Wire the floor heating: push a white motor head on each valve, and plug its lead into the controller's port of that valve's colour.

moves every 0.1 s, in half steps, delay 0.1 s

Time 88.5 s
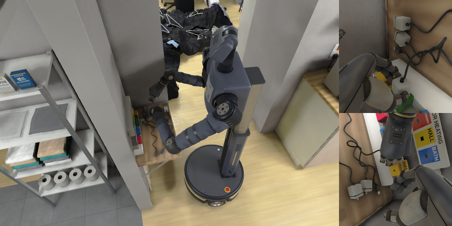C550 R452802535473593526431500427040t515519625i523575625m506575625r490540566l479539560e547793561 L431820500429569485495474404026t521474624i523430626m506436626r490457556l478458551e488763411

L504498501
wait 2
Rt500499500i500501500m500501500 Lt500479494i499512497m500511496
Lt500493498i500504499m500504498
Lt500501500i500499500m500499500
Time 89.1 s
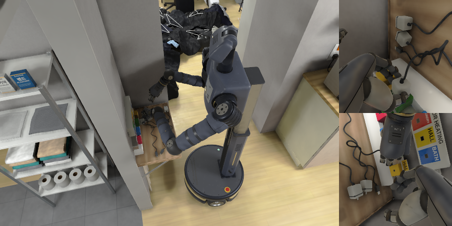C550 R452802535473593526431500427042t515519625i523575625m506576625r490540566l479539560e547793561 L431820500429569485497476403027t520475624i523430626m506436626r490457556l478458551e489764410

Lt500502500i500498500m500498500
Lt500503500i500497500m500497500
Lt500503500i500496500m500496500
Lt497506500i500495500m500491500r500500503l501502504
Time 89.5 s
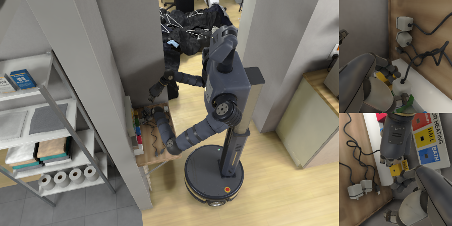C550 R452802535473593526431500427042t515519625i523576625m506576625r490540566l479539560e547793561 L431820500429569486496476403034t521479624i523427626m506432626r490457556l478458551e489764410

Lt496504500i500497500r500501504l500501503
Lt496502500i500499499m500495499r500502507l501502506
Lt497500500r500501504l500501503
Li500501500r500499503l500500503
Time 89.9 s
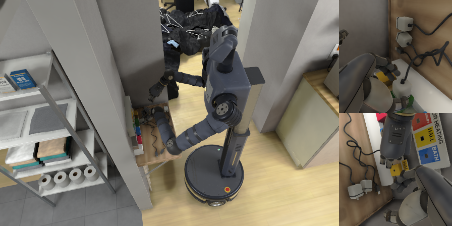C550 R452802535473593526431500427042t515519625i523576625m506576625r490540566l479539560e547793561 L431820500429569486496476403043t516482624i523424625m506425625r490459562l478460556e489764410

Lr500500502l500500502
Lr500500502
L506494499
L514488498500498500500r500500502l501500501
L527478491502494500500r500501501
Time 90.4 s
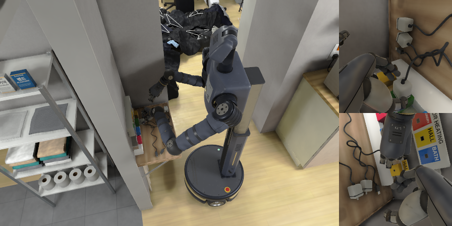C550 R452802535473593526431500427042t515519625i523576625m506576625r490540566l479539560e547793561 L433819500429569485497476403042t516482624i523425626m506425625r490459565l478460558e489764410

L538468485506488497500r500501501
L544462474509480494500r500501501e513508469
L547464465511472492500
R497504496500506500500 L543466458511470492500l500501501
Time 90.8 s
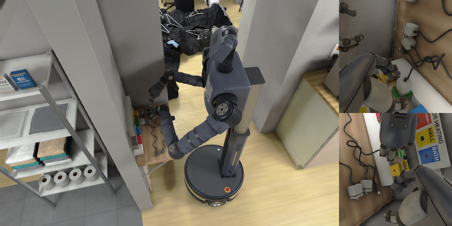C550 R452802535473593526431500427042t515519625i523576625m506576625r490540566l479539560e547793561 L442811494434572480510482402042t516482624i523425626m506425625r490460566l479460559e492767403

R493510493502512500500 L542470452511470492500
R486518488504520499500 L540472448511468492500
R481524483504530501500 L537474447513468492500
R478528481504534501500e488508464 L535476445513468492500
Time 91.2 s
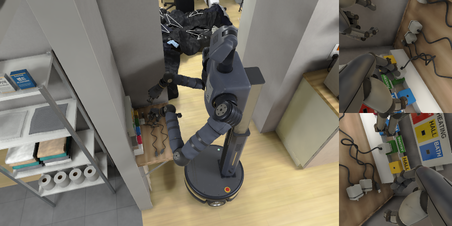C550 R450806533477592532421502439042t515519625i523576625m506576625r490540566l479539560e546795554 L452805483445579473532490406042t516482624i523425626m506425625r490460566l478461560e499770395

R476530482506536499500e478502488 L535478443511468492500
R477532484506536499500e471498497 L534480441511470492500
R477532484504536501500e469498495 L532482442511470492500
R479532483504536501500e464498494 L532482440511468492500
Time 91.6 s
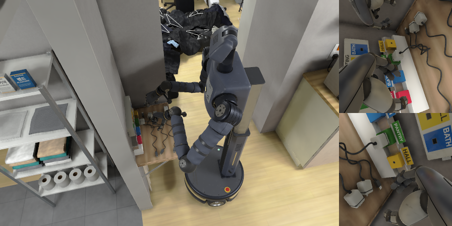C550 R445813530488591540407504463042t515519625i523576625m506576625r490540566l479539560e540795551 L460800469457585469553496415042t516482624i523425626m506425625r490460566l478461560e507772386

R479532483506536501500e460496493 L532482438511468492500
R479534485506536501500e456494493 L530482438511468492500
R481534487504536499500e454494492 L528484438511470492500
R482536489504536499500e452492490 L526486441511470492500
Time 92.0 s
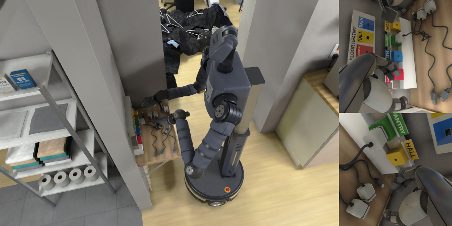C550 R441820527500589546401505491042t515519625i523576625m506576625r490540566l479539560e530794550 L467797455470590468572499430042t516482624i523425626m506425625r490460566l478461560e515772378

R484536489504534501500e451490488 L525488445509472494500
R486536490504534501500e457490485 L519490458507480495500
R489534494504532499500e460490481 L512494474504488497500
R493526497502524500500e471492485 L504498487502494498500
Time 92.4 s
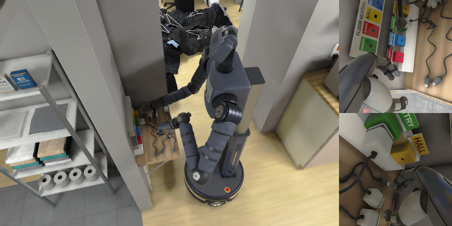C550 R438828525512587548402504517042t515519625i523576625m506576625r490540566l479539560e521792546 L472795446478593469582500443042t516482624i523425626m506425625r490460566l478461560e521771371

R496516499502514500500e483494493
R500508500500506500500e491498497
hold
R502500500500500500500
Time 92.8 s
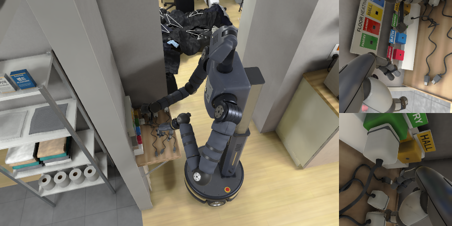C550 R438830525515587547403504524042t515519625i523576625m506576625r490540566l479539560e518791545 L472795445479593469582500443042t516482624i523425626m506425625r490460566l478461560e521771371

hold
hold
Lt499503501i499495501m500504498
Lt499512501i497485501m499519487
Lt499522500i495476499m499527471
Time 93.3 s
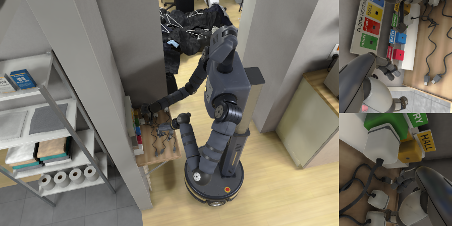C550 R438830525515587548403504524042t515519625i523576625m506576625r490540566l479539560e518791545 L472795445479593469582500443044t515484625i523422626m506427624r490460566l478461560e521771371

Lt500525498i494476497m501526456
Lt501519497i495484497m501514467
hold
Lt500504499m500501494
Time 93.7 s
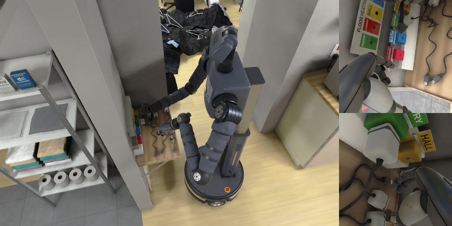C550 R438830525515587548403504524042t515519625i523576625m506576625r490540566l479539560e518791545 L472795445479593469582500443069t515510623i516395624m506457580r490460566l478461560e521771371

Li499500500m500499495
hold
hold
R500508500 Lt500491501i500504501
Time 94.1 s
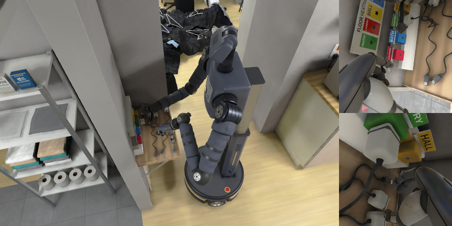C550 R438830525515587548403504524042t515519625i523576625m506576625r490540566l479539560e518791545 L472795446479593469582500443072t515512623i515394624m506456574r490460566l478461560e521771371

R502518498498498502500 Lt500483502i500511502
R504528497496498503500 Li500512501
R502532498496498503500 Lt500488500i500513500
R502530500498498502500 Lt500490500i500511500
